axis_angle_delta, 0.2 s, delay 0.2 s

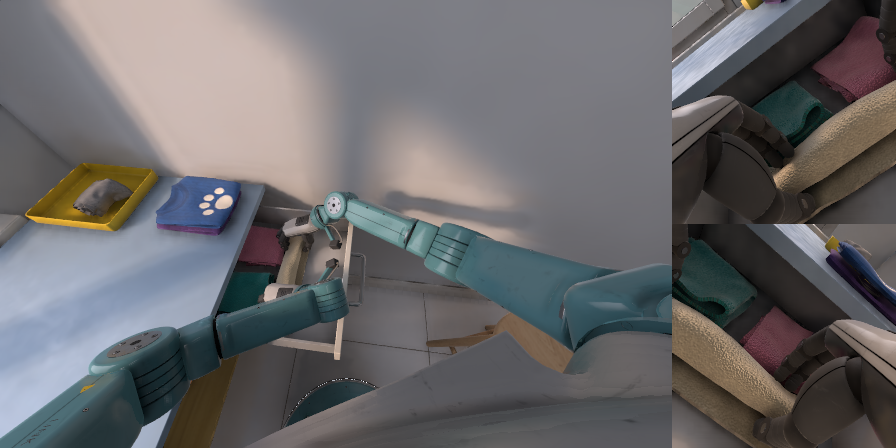R 564 -38 618, -1 17 -99, 45 88 15, 41, tips 15 19 125, 21 75 125, 4 74 125. L 422 29 619, 19 3 -98, -44 -89 -12, 40, tips 15 -19 124, 21 -74 125, 4 -74 125. Base. Head -20 54. Camera 181 -25 1247, 55 -20 -81, -34 -94 0

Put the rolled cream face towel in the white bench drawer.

right position: -0.4 -0.7 0.2; rotation: -0.91 0.41 0.02 5.5; gripper: 4.0; thumb: 0.0 0.1 0.0; index: 0.0 0.1 0.0; middle: 0.0 0.0 0.0
left position: -0.2 -0.5 0.1; rotation: -0.88 0.47 -0.01 3.3; gripper: 4.0; thumb: 0.0 0.1 0.0; index: 0.0 0.0 0.0
base: 0.0 0.0 0.0
